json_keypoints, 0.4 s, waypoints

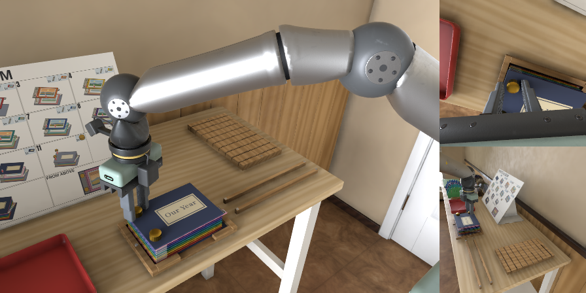R 532 474 69, -1 0 -100, 40 -92 0, 28. Camera 51 685 536, 65 -54 -53, -61 -79 6
{"arm": {"points": [533.1, 474.0, 188.7, 522.8, 496.2, 68.8, 542.0, 452.2, 68.6]}}

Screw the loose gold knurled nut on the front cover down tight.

{"arm": {"points": [533.3, 473.5, 188.6, 528.9, 495.3, 68.7, 536.4, 452.4, 68.5]}}
